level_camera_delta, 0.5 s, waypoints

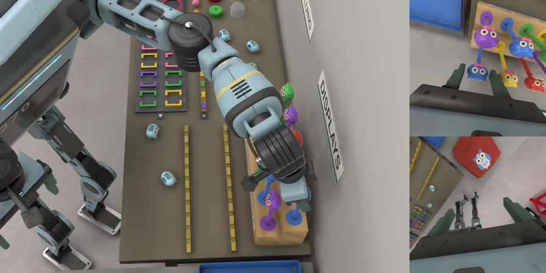R -301 809 341, 0 100 0, -56 0 -83, 110. L 214 975 461, 37 93 1, -4 0 100, 55. Camera 1206, 0 85 53, 100 0 0

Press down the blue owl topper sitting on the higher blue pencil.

R500500500500500500500 L474420500500500500518
